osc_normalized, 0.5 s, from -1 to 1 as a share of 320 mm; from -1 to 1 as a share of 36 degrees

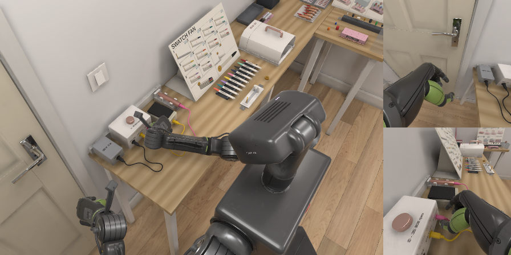R 580 -173 58, 60 -7 -80, -11 -99 0, 17, tips 15 24 125, 15 70 125, 7 43 74, -10 41 66, -22 40 58. L 460 220 185, 28 -53 -80, -88 -48 0, 17, tips 15 -24 124, 15 -70 125, 6 -43 74, -10 -40 66, -22 -39 60. Base. Camera -10 389 1119, 34 -49 -80, -81 -58 1

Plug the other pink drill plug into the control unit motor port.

[-0.112, -0.032, 0.132, 0.001, 0.000, 0.377, 0.64, 0.000, 0.000, 0.000, 0.000, 0.000, 0.000, 0.000, 0.000, 0.000, 0.000, -0.004, 0.002, 0.003, 0.000, 0.003, -0.001, 0.000, 0.001, 0.000, 0.000, 0.000, 0.65, 0.000, 0.000, 0.000, 0.000, 0.000, 0.000, 0.000, 0.000, 0.000, 0.000, 0.000, 0.000, 0.000, 0.000, 0.000, 0.000, 0.000, 0.000]
